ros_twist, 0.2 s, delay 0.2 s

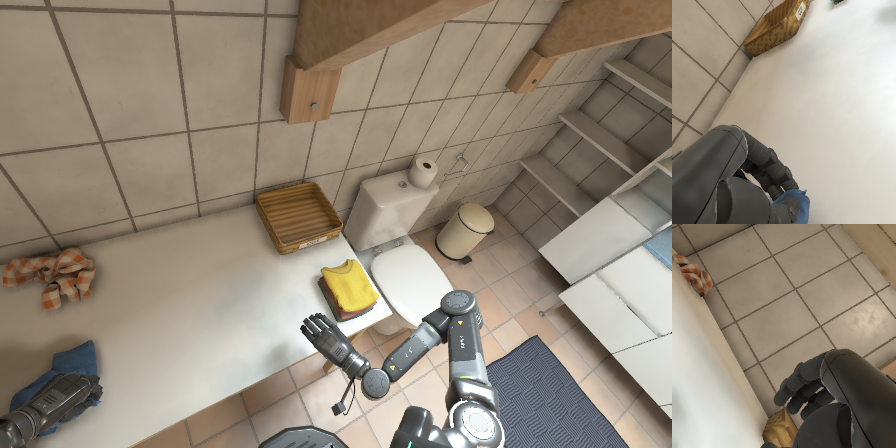R 405 -111 87, 77 0 -64, 56 51 66, 34, tips 15 22 125, 21 71 125, 4 71 125, -12 71 121, -28 74 109. L 475 402 83, 8 -11 -99, -59 79 -14, 0, tips 15 -41 122, 21 -56 125, 4 -56 125, -12 -52 122, -28 -54 110. Base. Camera 179 183 994, 45 -47 -76, -48 -84 23

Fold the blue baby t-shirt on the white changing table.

right_twist: {linear: {x: 0.000, y: 0.000, z: 0.000}, angular: {x: 0.00, y: 0.00, z: 0.00}}
right_gripper: {position: 0.035}
right_thumb: {thumb_x: 0.000, thumb_y: 0.000, thumb_z: 0.000}
right_index: {index_x: 0.000, index_y: 0.000, index_z: 0.000}
right_middle: {middle_x: 0.000, middle_y: 0.000, middle_z: 0.000}
right_ring: {ring_x: 0.000, ring_y: 0.000, ring_z: 0.000}
right_little: {little_x: 0.000, little_y: 0.000, little_z: 0.000}
left_twist: {linear: {x: 0.020, y: -0.027, z: 0.127}, angular: {x: -0.07, y: -0.05, z: 0.04}}
left_gripper: {position: 0.000}
left_thumb: {thumb_x: -0.001, thumb_y: -0.005, thumb_z: 0.001}
left_index: {index_x: 0.000, index_y: 0.000, index_z: 0.000}
left_middle: {middle_x: 0.000, middle_y: 0.000, middle_z: 0.000}
left_ring: {ring_x: 0.000, ring_y: 0.000, ring_z: 0.000}
left_little: {little_x: 0.000, little_y: 0.005, little_z: 0.000}
cmd_vel: {linear: {x: 0.000, y: 0.000}, angular: {z: 0.00}}
